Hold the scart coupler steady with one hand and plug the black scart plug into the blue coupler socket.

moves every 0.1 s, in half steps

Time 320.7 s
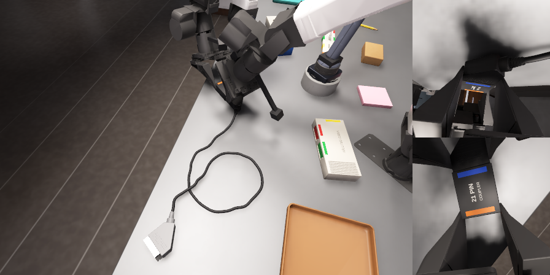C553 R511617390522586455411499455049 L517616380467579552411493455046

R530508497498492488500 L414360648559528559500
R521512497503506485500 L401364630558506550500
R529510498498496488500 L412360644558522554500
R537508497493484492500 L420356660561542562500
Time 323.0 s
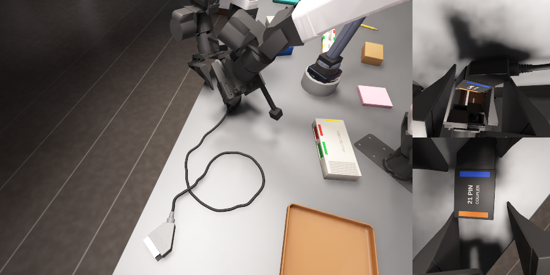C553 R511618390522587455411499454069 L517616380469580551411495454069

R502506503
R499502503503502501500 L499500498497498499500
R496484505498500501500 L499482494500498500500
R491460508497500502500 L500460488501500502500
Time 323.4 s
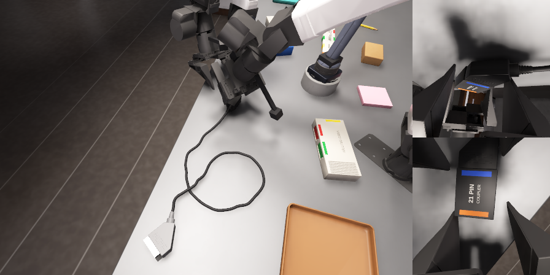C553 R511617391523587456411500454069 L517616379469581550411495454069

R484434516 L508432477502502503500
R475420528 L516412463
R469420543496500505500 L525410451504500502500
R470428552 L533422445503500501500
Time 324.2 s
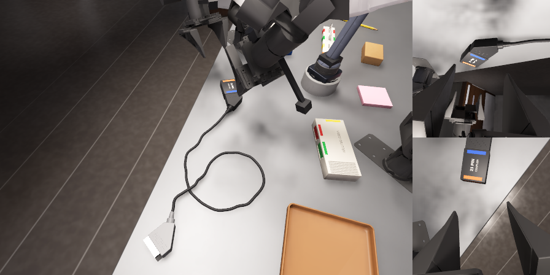C553 R504599404522587456411500454069 L524597366468580551411494454069

hold
hold
hold
hold
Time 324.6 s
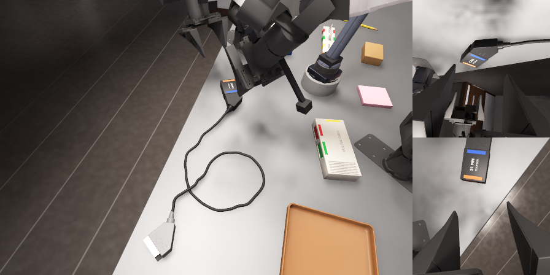C553 R504599404522587456411500454069 L524597366469580551411494454069

hold
hold
hold
hold
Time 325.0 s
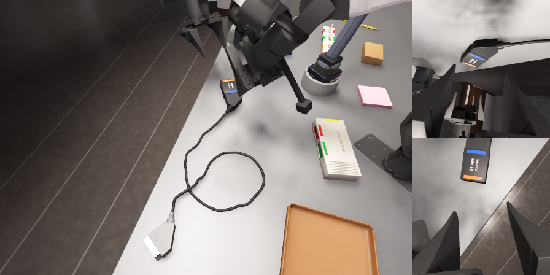C553 R504599404522587456411500454069 L524597366469580551411494454069

done
